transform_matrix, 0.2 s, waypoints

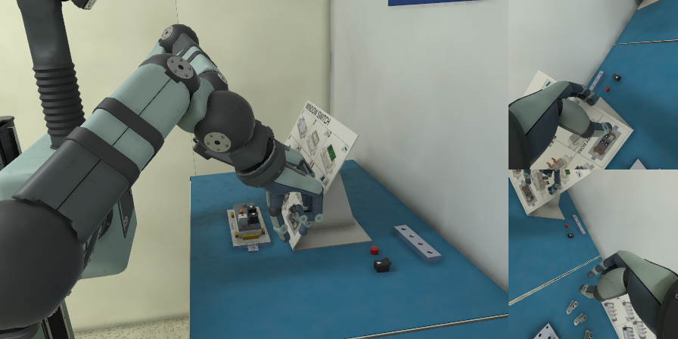R 399 -263 232, 1 0 -100, 94 33 1, 8, tips 12 25 105, 13 54 105, 5 36 62, -8 34 55. L 468 34 160, 9 -1 -100, -98 20 -9, 45, tips 13 -10 104, 20 -69 105, 5 -68 106, -9 -33 56. Base. Camera 279 -763 517, 13 93 -35, 99 -16 -6
right matrix: -0.334 0.942 0.011 0.399 0.943 0.334 0.003 -0.263 -0.001 0.011 -1.000 0.232; gripper: 0.008; thumb: 0.012 0.025 0.105; index: 0.013 0.054 0.105; middle: 0.005 0.036 0.062; ring: -0.008 0.034 0.055
left matrix: -0.204 -0.975 0.088 0.468 -0.979 0.203 -0.012 0.034 -0.007 -0.088 -0.996 0.160; gripper: 0.045; thumb: 0.013 -0.010 0.104; index: 0.020 -0.069 0.105; middle: 0.005 -0.068 0.106; ring: -0.009 -0.033 0.056
base: 0.000 0.000 0.000

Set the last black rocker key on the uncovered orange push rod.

right matrix: -0.342 0.940 0.011 0.399 0.940 0.342 -0.001 -0.263 -0.005 0.010 -1.000 0.232; thumb: 0.012 0.024 0.104; index: 0.012 0.055 0.105
left matrix: -0.168 -0.979 0.118 0.496 -0.986 0.167 -0.016 -0.010 -0.004 -0.119 -0.993 0.149
